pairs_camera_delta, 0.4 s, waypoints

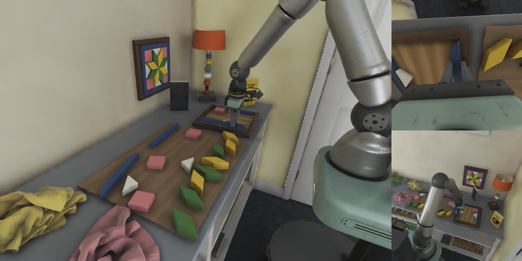R 163 -34 945, -1 86 51, -39 47 -79, 19. Base. Camera 446, 3 -89 -46

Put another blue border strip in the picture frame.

position x=+0 y=+9 z=+4 rotation rx=+0.0 ry=+0.0 rz=+0.1 grip=-6 | base forward=+0 left=+0 turn_left=+0.0
